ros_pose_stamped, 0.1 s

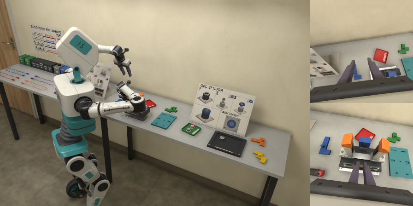R 454 -14 107, 43 27 -86, 53 -85 0, 15. L 508 205 270, 37 23 -90, 54 -84 0, 49. Base. Camera -265 -1614 1178, 42 75 -51, 87 -48 2
right_pose: {position: {x: 0.4541, y: -0.0144, z: 0.1066}, orientation: {x: -0.927, y: -0.269, z: -0.253, w: 0.072}}
right_gripper: {position: 0.0148}
left_pose: {position: {x: 0.5076, y: 0.2049, z: 0.2703}, orientation: {x: -0.936, y: -0.273, z: -0.215, w: 0.061}}
left_gripper: {position: 0.0489}
base: {forward: 0.0000, left: 0.0000, turn_left: 0.000}

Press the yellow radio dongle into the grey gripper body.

right_pose: {position: {x: 0.4542, y: -0.0144, z: 0.1081}, orientation: {x: -0.927, y: -0.269, z: -0.250, w: 0.072}}
right_gripper: {position: 0.0000}
left_pose: {position: {x: 0.5077, y: 0.2049, z: 0.2704}, orientation: {x: -0.936, y: -0.273, z: -0.215, w: 0.061}}
